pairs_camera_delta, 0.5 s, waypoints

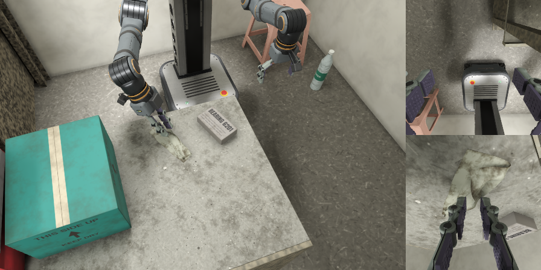R -118 -23 926, 38 62 69, 36 -78 51, 21. L 256 -202 1043, 0 54 84, -95 27 -18, 106. Camera 1590, 1 -55 -84

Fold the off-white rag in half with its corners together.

R: position x=+6 y=+3 z=+4 rotation rx=+0.0 ry=+0.2 rz=+0.4 grip=+3 | L: position x=+0 y=+0 z=+0 rotation rx=-0.1 ry=+0.0 rz=+0.0
